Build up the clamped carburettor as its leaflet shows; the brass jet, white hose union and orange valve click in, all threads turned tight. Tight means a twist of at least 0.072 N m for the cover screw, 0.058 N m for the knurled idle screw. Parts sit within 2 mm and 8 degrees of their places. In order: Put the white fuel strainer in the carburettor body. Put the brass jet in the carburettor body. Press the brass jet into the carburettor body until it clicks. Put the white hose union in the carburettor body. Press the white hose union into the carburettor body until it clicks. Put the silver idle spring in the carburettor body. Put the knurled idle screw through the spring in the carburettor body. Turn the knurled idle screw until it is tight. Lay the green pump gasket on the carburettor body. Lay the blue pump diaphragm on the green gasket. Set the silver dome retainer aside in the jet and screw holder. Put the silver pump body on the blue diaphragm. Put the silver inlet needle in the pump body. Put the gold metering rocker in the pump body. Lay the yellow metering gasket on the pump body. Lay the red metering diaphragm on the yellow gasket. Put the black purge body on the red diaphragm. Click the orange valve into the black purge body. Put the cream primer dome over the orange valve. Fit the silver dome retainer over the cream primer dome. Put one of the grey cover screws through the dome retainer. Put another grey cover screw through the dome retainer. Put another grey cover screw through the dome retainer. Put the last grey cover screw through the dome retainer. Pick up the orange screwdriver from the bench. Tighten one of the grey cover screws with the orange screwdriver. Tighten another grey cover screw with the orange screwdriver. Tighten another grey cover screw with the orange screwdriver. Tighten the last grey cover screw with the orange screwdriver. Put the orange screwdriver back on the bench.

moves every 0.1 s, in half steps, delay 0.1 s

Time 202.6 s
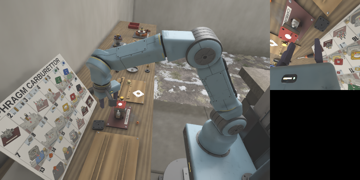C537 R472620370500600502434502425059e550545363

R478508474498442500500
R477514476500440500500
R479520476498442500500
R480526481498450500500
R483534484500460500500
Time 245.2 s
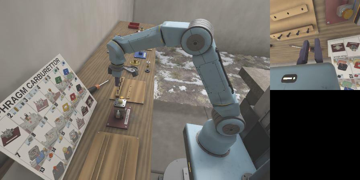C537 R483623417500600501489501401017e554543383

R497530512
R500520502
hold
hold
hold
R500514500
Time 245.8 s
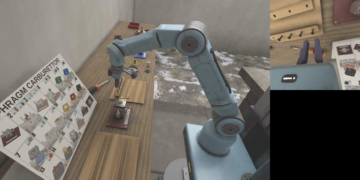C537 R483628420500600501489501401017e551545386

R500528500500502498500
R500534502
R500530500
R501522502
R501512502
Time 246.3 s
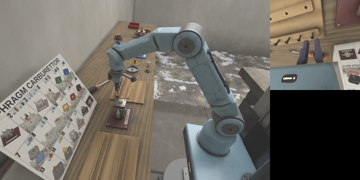C537 R483634420501600501488501401017e549547387

R500504502
hold
R500500500500500500490
hold
hold
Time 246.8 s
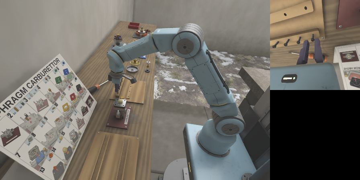C537 R483636420500600501488501401017e548548387

hold
hold
hold
R500486500
R500470500
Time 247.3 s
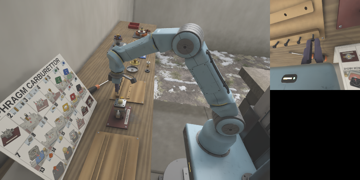C537 R483636420501600501488501401008e548548387

R500458500e511490490
R500458494500498500500e511488488
R500456475500490500500e516484483
R503458455500484500500
R503456429500474500500
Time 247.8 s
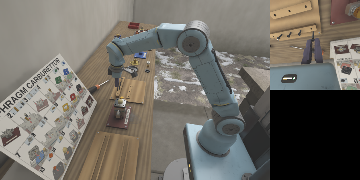C537 R483624417500600501493501400008e551544385

R505456406500466500500
R505454398500464500500
R505456398500464498500
R503460404500464498500
R503468414498468500500
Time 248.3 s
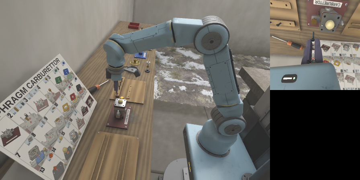C537 R484612392500600502524501403008e560538375

R503484437498476500500
R501502455500484500500
R499518477
R500526492500498500500
R500520500
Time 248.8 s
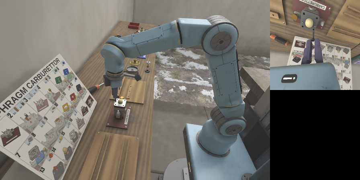C537 R484612379500600501539501408008e562536371

hold
hold
hold
R500502500
hold
R498504500
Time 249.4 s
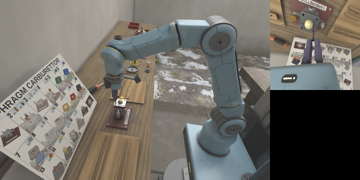C537 R484614379500600501540501408008e562537371

R498506500
R500506500
R500504500
R500506500
R500510500
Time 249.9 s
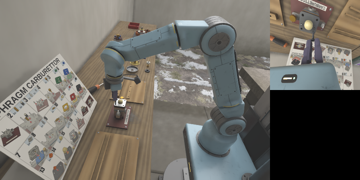C537 R484615379500600501540501408008e561537371

R500512500
R500512500
R500512500
R500512500
R500510500
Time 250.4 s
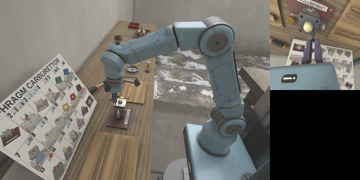C537 R484618379500600501540501408008e560537371

R500510500
R500510500
R500512500
R500512500
R500512500
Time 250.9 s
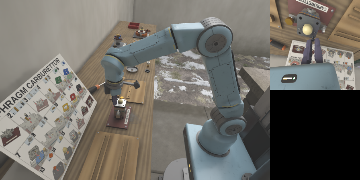C537 R484621379500600501540501408008e559538371

R500510500
R500508500
hold
R500500500
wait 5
R500500500500500500507
hold
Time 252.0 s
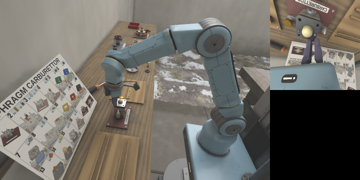C537 R484623379500600501540501408008e559538371

hold
hold
R500500500
hold
R500498498
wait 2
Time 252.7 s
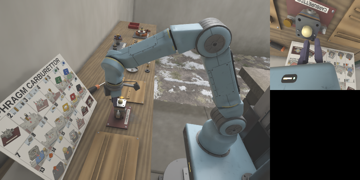C537 R484623378500600501540501408015e559538371

R500498500
R500486500
R500472500
R500472510500504500500
R500482527498510500500
R500494551498520500500
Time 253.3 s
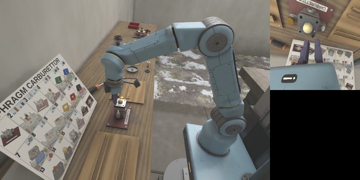C537 R484618379500600501539501408015e560537371

R500504574500530500500
R501510595500536500500
R501512605500540500500
R500512609500542500500
R500514607500542502500
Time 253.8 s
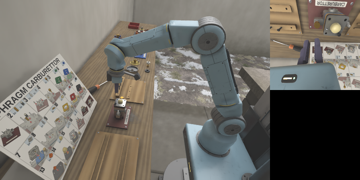C537 R484619400501600501512501401015e558539378

R502514601500540502500
R501514597500538500500
R498516574502530500500
R499520553502522500500
R501524527
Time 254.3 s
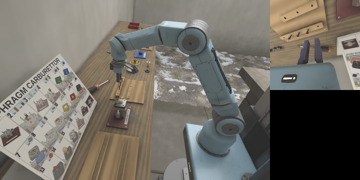C537 R484623426500600500476500403015e552545388

R500528510500504500500
R500518500
hold
hold
hold
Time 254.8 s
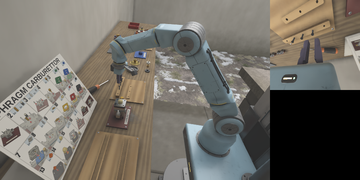C537 R484628430500600501471501404015e550547390

R500516502
R501530502
R501534502
R501528502
R500522502
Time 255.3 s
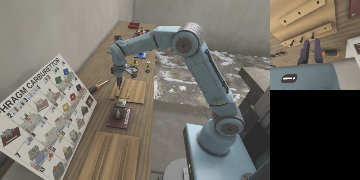C537 R485632430500600501471501404015e549548390

R500514502
R501506502
hold
hold
R500498500500498500492
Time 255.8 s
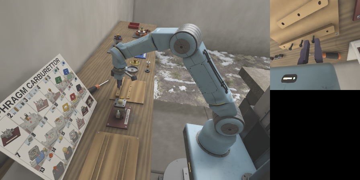C537 R485636430500600501471501404015e547549391

hold
hold
hold
hold
R498500500500500500497
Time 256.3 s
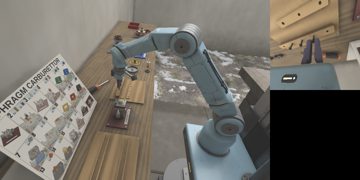C537 R485636430500600501472501404008e548549391

hold
hold
hold
R500486500
R500470498
R502462492500502500500
